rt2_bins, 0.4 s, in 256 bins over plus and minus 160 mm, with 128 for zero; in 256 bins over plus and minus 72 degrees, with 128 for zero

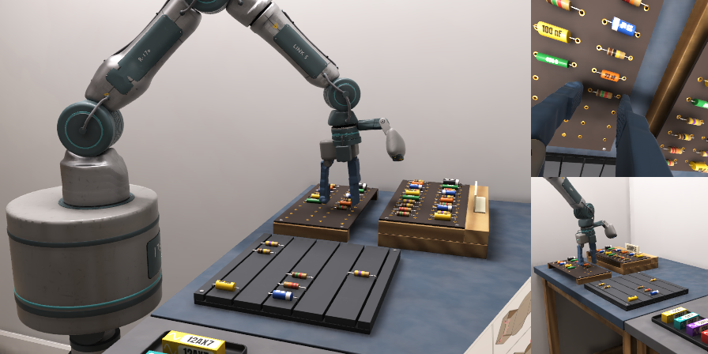R 636 -20 39, 12 -5 -99, 91 -39 13, 56. Camera 392 -1283 394, 3 97 -23, 100 -3 -1

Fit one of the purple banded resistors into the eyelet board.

0 89 79 147 128 128 128 84
